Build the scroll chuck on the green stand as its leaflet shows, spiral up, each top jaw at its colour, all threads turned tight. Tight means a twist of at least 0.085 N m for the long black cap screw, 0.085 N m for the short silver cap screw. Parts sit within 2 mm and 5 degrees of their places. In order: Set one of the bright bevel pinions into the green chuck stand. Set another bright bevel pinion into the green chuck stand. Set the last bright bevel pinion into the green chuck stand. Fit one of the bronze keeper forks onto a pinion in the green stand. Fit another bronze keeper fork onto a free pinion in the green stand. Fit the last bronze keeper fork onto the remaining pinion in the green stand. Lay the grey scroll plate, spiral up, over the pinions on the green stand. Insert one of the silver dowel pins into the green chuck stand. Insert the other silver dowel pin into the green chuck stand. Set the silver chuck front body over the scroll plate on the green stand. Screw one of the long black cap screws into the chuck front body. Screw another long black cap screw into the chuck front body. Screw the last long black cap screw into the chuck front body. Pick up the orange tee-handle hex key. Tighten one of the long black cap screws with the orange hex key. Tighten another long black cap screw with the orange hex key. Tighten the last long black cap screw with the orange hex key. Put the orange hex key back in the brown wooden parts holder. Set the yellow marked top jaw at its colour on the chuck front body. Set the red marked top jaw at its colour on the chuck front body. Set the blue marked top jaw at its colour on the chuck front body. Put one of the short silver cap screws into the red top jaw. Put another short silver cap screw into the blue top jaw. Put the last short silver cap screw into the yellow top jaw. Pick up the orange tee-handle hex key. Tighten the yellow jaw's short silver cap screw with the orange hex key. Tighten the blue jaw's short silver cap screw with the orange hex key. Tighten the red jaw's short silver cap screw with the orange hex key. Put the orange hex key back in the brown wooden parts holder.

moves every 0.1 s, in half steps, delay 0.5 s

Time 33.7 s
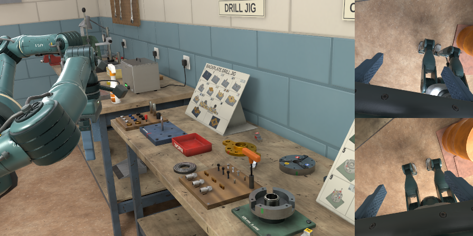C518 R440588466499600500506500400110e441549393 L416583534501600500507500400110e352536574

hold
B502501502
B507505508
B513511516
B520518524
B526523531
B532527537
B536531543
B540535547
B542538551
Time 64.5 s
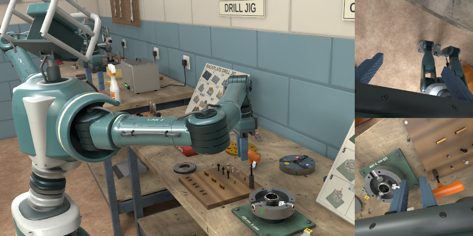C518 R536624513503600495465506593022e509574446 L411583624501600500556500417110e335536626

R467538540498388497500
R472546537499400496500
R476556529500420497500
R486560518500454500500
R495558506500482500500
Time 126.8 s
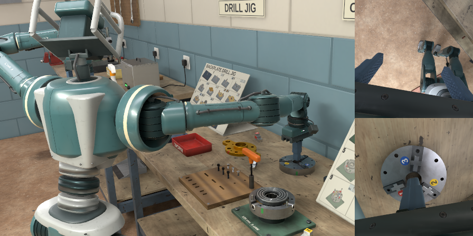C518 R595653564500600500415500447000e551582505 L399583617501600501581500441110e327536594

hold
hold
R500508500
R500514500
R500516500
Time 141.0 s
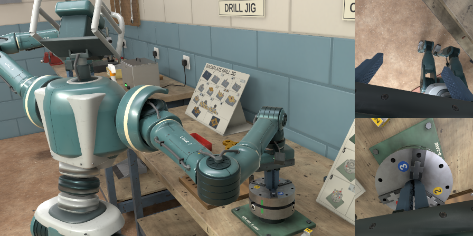C518 R552638486500600500402500479005e510591424 L399583617500600501581500441110e327536594

R497502500
R498502501
R498502501
R498500501
hold
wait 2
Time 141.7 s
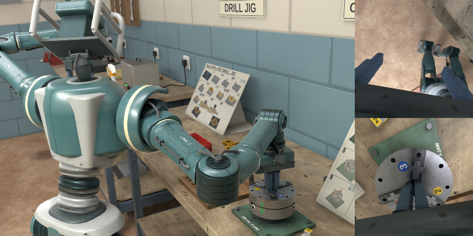C518 R552640486500600500402500479005e510591424 L399583617500600501581500441110e327536594

hold
hold
R500498500502498499495
hold
hold
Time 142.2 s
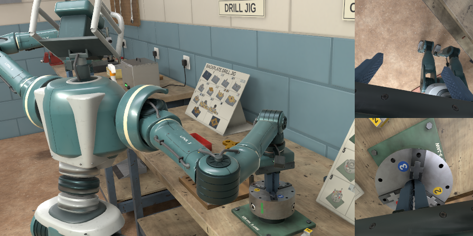C518 R552640486500600500402500479005e510591424 L399583617501600501581500441110e327536594

hold
hold
hold
R500490500
R500478500
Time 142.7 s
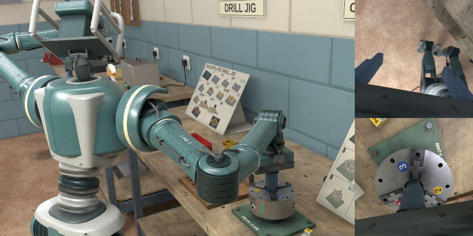C518 R552640486501600500402501479000e510591424 L399583617501600501581500441110e327536594

R498456501
R497438507e512482504
R489434537e536462516
R482440572e562460532
R477450595
R474458599500500503500
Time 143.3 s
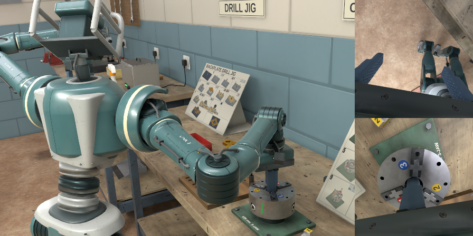C518 R552635486501600500402501478000e510590424 L399583617501600501581500441110e327536594

R477466595
R478474584
R482480569
R487486554
R491494536
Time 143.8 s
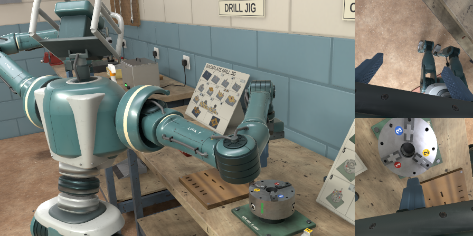C518 R548621504500600500402500478000e526582434 L399583617501600501581500441110e327536594

R496500522
hold
hold
hold
R500500500 B498501496
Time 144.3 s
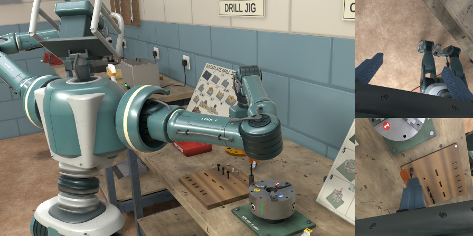C518 R544616520500600500402500478000e538578448 L399583617501600501581500441110e327536594

B494503484
B487507466
B481511450
B477514438
B475515432
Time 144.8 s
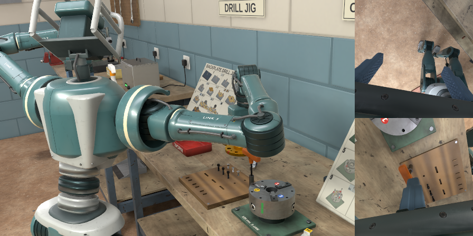C518 R543616521500600500402500479000e539578448 L399583617501600501581500441110e327536594

B474515430
B476514434
B479512444
B484509457
B491505474
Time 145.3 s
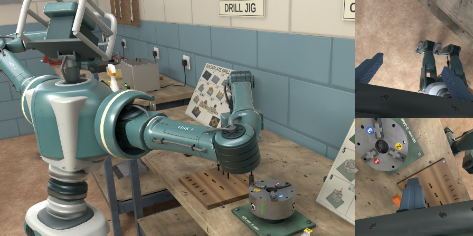C518 R532616495500600500400500497000e514578424 L407583616501600500569500427110e332536606

hold
hold
hold
hold
hold
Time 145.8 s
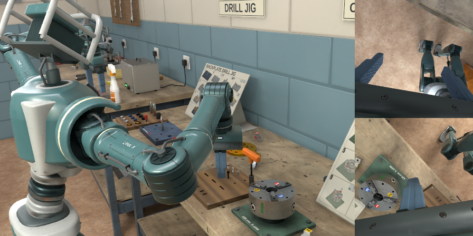C518 R515616471500600501401500515000e485578405 L414583612501600500554500416110e340536616

hold
R500490500500500500519
R501478504500498500500
R505476528500494500500
R512484558500488500500
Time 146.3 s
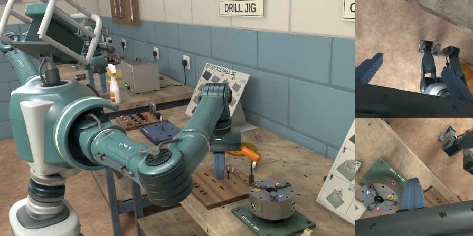C518 R516616471500600500401500515000e485578405 L415583613501600500554500416110e340536616

R515502587500482500500
R521518605500478500500
R522526614500476500500
R522526617500476500500
R520526618500476500500e562488605
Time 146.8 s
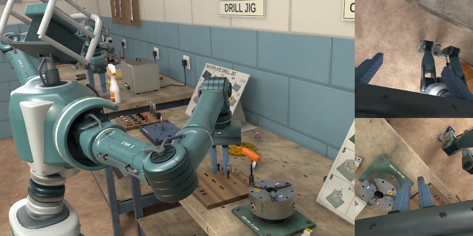C518 R517612477500600500401500511019e491576409 L415583612501600500554500416110e340536616

R521526620500474500500
R523524619500474500500
R524528618500476500500
R522536614502476499500
R522546607502478499500
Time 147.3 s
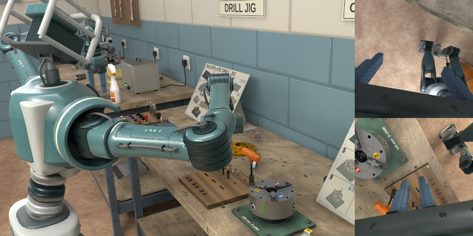C518 R522618506499600500401499490019e510573433 L415583613501600500554500416110e340536616

R519558589502480499500
R515566570502486499500
R510566542502492499500
R507558520502496499500
R505542507
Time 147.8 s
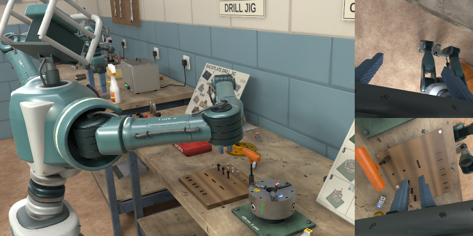C518 R527627536499600499405498469019e518575462 L415583613501600500554500416110e340537616

R501526502
R500514500500500500500
hold
hold
hold
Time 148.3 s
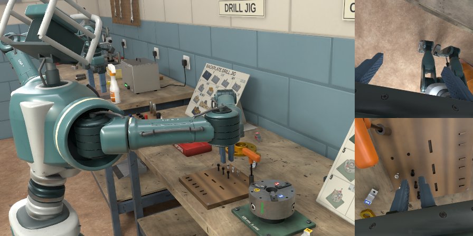C518 R530642546499600499408499461019e519582472 L415583613501600500554500416110e340537616

hold
hold
R503498500
hold
R501498502
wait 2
R500508500
R500516500
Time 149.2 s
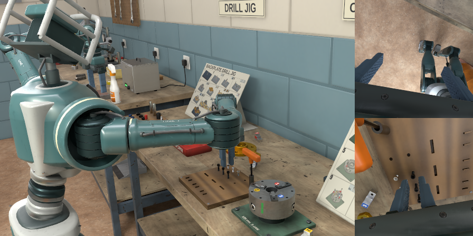C518 R530644546499600499408499461019e519582473 L415583613501600500554500416110e340537616

R500528500
R500532500499500498500
R500528500
R501518502
R500508500
hold
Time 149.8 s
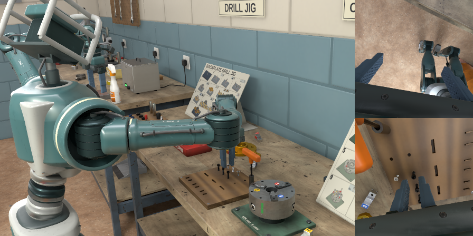C518 R530645546499600499408499461019e518584473 L415583613501600500554500416110e340537616

R500500500
hold
R500500500500500500481
hold
hold
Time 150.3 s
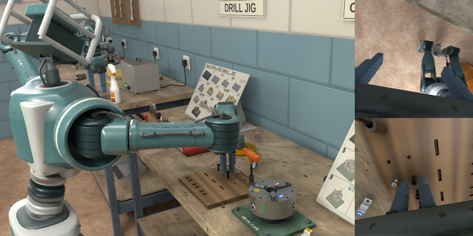C518 R530651546500600499408499461019e518586473 L415583613501600500554500416110e340537616

hold
hold
hold
hold
hold
R500488500
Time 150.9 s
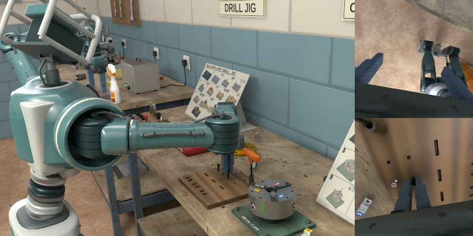C518 R530651546500600499408499461009e518586473 L415583613501600500554500416110e340537616

R500472500
R499446498500498500500
R501422494500496500500
R504402478500484500500
R506392457500470500500e500448458
R511404429500450500500e496452432
R516424408500434500500
R521456387498420501500
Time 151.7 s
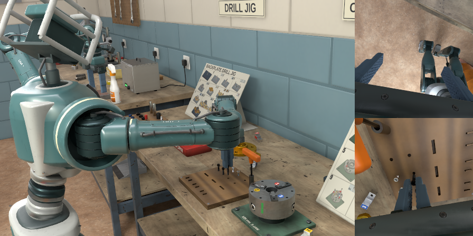C518 R530641546500600499408500460009e519581472 L415583613501600500554500416110e340537616

R522480379498412501500
R523494373498410501500
R523496373498408501500
R521496375499408498500
R523496376499408498500
